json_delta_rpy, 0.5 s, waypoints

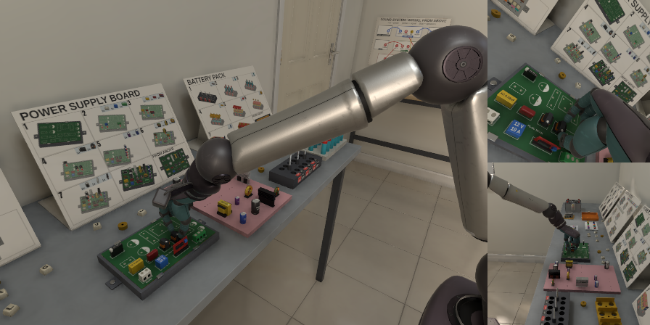R 620 222 828, 3 -1 -100, 100 4 3, 9, tips 15 30 124, 17 64 126, 7 45 62, -10 43 56, -22 42 51. Base. Camera 182 514 1251, 58 -68 -45, -76 -65 2

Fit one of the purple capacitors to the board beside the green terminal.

{"arm": {"position": {"x": 6.0, "y": -113.9, "z": 30.0}, "rotation": {"roll": 0.1, "pitch": -0.1, "yaw": 0.0}, "grip": 0.11, "thumb": {"thumb_x": 0.0, "thumb_y": -2.0, "thumb_z": -0.1}, "index": {"index_x": -1.0, "index_y": 1.1, "index_z": 0.0}, "middle": {"middle_x": 0.0, "middle_y": -1.4, "middle_z": 9.0}, "ring": {"ring_x": 0.1, "ring_y": -2.7, "ring_z": 6.7}, "little": {"little_x": 1.0, "little_y": -3.6, "little_z": 4.5}}, "base": {"forward": -0.2, "left": -0.2, "turn_left": 0.0}}
